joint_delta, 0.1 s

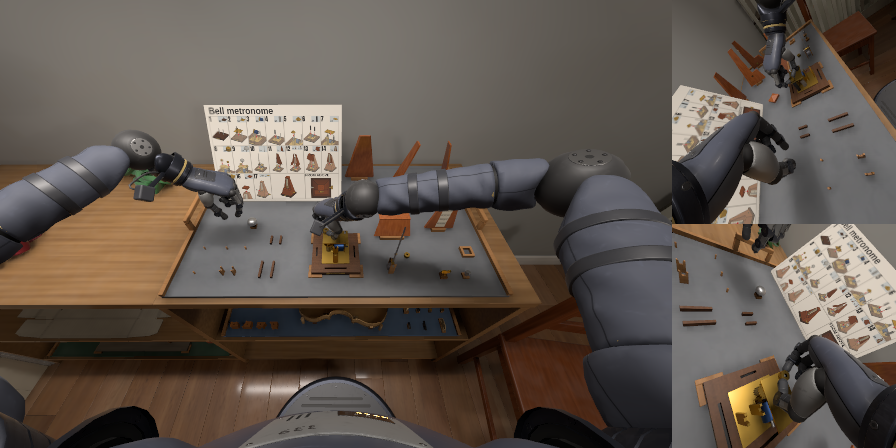R joints 90 23 -109 102 54 -46 56, 524 26 901, 0 0 -100, 76 65 0, 4, tips 17 33 106, 18 59 108, 7 45 63, -10 42 56, -22 41 51. L joints 73 62 -75 92 111 -66 -52, 532 273 966, 0 0 -100, -26 96 0, 7, tips 15 -31 124, 15 -63 125, 6 -44 74, -10 -40 66, -21 -39 60. Torso joints 704. Base. Head 0 50. Camera 127 0 1411, 64 0 -77, 0 -100 0

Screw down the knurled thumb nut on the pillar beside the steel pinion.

R474458529517412308765496t501504498i501495498m500500501r500501499l500500500 L500500500500500500500499t500500500i500499500m500500500r500500500l500499499 B500500500 E501500
